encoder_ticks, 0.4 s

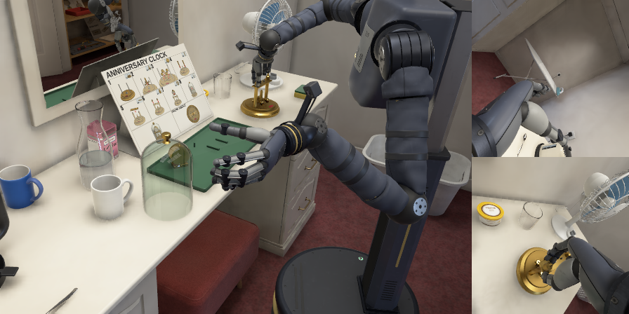R joints 56 75 -80 120 42 -98 128, 410 -430 136, -1 0 -100, 20 -98 0, 24, tips 15 27 124, 24 66 126, 7 67 125, -10 40 66, -21 39 59. L joints -10 25 33 130 -20 -53 138, 446 562 390, 97 20 12, 19 -98 10, 96, tips 15 12 123, 21 -106 124, 4 -106 125, -13 -107 122, -28 -104 102. Torso joints 736. Camera 372 1229 762, 5 -86 -51, -99 -9 5
2687,2896,1142,3417,2520,928,3501,24,15,27,124,24,66,126,7,67,125,-10,40,66,-21,39,59,1933,2328,2426,3531,1823,1448,3616,96,15,12,123,21,-106,124,4,-106,125,-13,-107,122,-28,-104,102,736

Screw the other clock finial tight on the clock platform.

2639,3070,1116,3486,2391,1347,3099,24,15,27,124,24,66,126,7,67,125,-10,40,66,-21,39,59,1933,2329,2426,3531,1823,1447,3615,96,15,12,123,21,-106,124,4,-106,125,-13,-107,122,-28,-104,102,736
